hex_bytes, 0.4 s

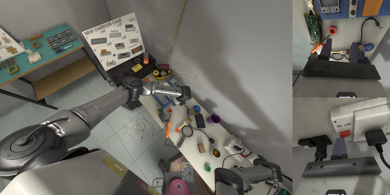R 729 803 -131, 29 93 23, -61 0 79, 0. L 238 721 250, 0 100 0, 92 0 40, 50. Base. Head 32 68. Camera 867, 0 93 38, 100 0 0

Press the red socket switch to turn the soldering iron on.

81E7F4866800800800FFF800800800800800800778800800800800800
